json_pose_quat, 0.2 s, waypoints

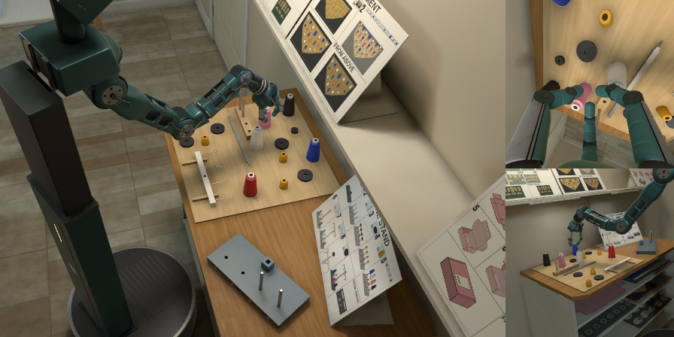R 662 -77 155, 25 4 -97, -77 61 -17, 24, tips 0 -20 152, 17 10 152, -18 10 153. Base. Camera -397 -1073 1440, 48 48 -74, 74 -68 4
{"arm": {"position": [0.662, -0.077, 0.155], "rotation": [0.119, -0.441, 0.889, -0.038], "gripper": 0.024, "thumb": [0.000, -0.020, 0.152], "index": [0.017, 0.010, 0.152], "middle": [-0.018, 0.010, 0.153]}, "base": [0.000, 0.000, 0.000]}

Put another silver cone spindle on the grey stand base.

{"arm": {"position": [0.671, -0.032, 0.161], "rotation": [0.082, -0.508, 0.857, -0.021], "index": [0.017, 0.011, 0.153], "middle": [-0.018, 0.011, 0.153]}}
